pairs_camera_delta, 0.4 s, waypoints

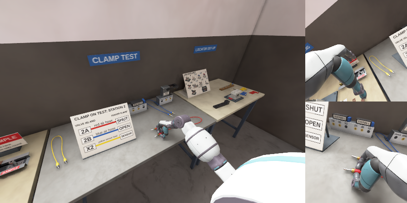R 56 266 895, -33 87 36, -43 -48 77, 4, tips 25 39 133, 27 73 135, 8 54 93. L -648 177 397, -7 77 64, 50 58 -64, 119, tips 21 14 152, 30 -130 154, 6 -130 154. Base. Head -30 32. Camera 703, 0 -84 -54

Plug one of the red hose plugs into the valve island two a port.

R: position x=-1 y=-8 z=-5 rotation rx=+0.1 ry=+0.2 rz=+0.3 grip=-4 thumb thumb_x=+1 thumb_y=+10 thumb_z=-4 index index_x=+3 index_y=-11 index_z=-5 middle middle_x=+0 middle_y=+0 middle_z=-3 | L: position x=+0 y=+0 z=+1 rotation rx=-0.2 ry=+0.1 rz=-0.1 thumb thumb_x=+0 thumb_y=+0 thumb_z=+0 index index_x=+0 index_y=+0 index_z=+0 | base forward=-1 left=+0 turn_left=+0.0
